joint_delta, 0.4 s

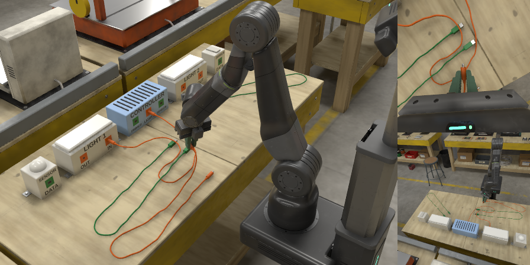R joints -10 27 115 -19 27 53, 464 -24 959, 23 -11 -97, -45 -89 0, 11. Torso joints 488. Base. Camera -352 974 1987, 49 -63 -61, -80 -60 -2

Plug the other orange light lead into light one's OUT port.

R529502449608517204489 B500500500
